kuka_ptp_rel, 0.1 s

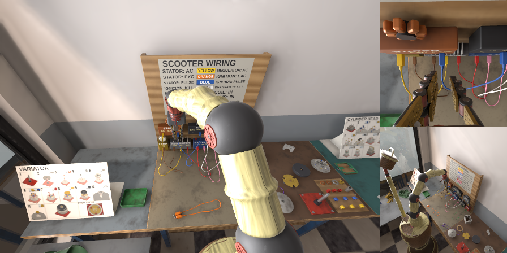R joints -7 13 21 80 -5 55 21, 687 68 260, 18 -4 -98, -19 -98 1, 23. Torso joints 212. Base. Camera 62 170 863, 73 -21 -65, -27 -96 0

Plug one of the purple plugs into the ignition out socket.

PTP_REL {A1 0.76, A2 -2.52, A3 0.77, A4 2.73, A5 0.69, A6 -1.23, A7 -3.90}
